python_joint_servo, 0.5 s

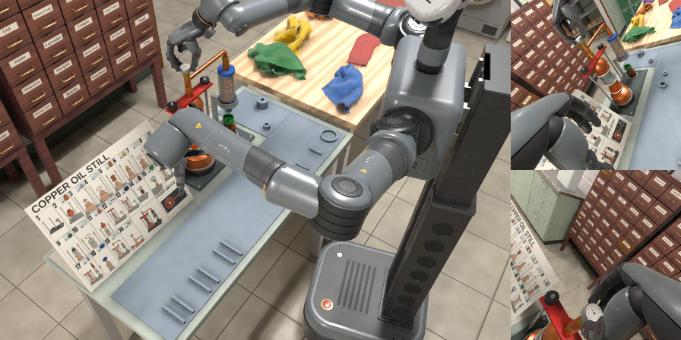R joints 92 37 -65 86 65 -81 62, 671 33 1188, -1 3 -100, 99 12 0, 23, tips 18 26 123, 25 66 124, 6 64 124, -14 42 57. L joints 81 99 -74 103 128 -60 -38, 557 346 1117, 0 0 -100, -58 81 0, 56, tips 17 -11 124, 27 -83 125, 6 -83 125, -13 -40 67. Torso joints 685. Base. Camera 141 992 1956, 22 -63 -74, -95 -32 0
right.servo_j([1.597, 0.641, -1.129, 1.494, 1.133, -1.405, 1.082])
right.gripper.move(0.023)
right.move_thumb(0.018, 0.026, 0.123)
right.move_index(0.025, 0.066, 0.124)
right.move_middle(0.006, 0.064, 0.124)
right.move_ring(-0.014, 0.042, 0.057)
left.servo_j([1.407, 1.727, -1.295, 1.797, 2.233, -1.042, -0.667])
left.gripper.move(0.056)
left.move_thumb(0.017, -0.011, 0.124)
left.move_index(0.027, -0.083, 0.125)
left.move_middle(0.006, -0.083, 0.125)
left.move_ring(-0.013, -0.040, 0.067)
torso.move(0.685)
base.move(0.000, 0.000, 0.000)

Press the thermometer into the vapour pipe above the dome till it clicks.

right.servo_j([1.598, 0.641, -1.127, 1.495, 1.132, -1.406, 1.083])
right.gripper.move(0.008)
right.move_thumb(0.022, 0.063, 0.107)
right.move_index(0.023, 0.046, 0.117)
right.move_middle(0.006, 0.046, 0.116)
right.move_ring(-0.013, 0.042, 0.056)
left.servo_j([1.406, 1.727, -1.295, 1.797, 2.234, -1.041, -0.668])
left.move_index(0.027, -0.082, 0.125)
left.move_ring(-0.013, -0.040, 0.066)
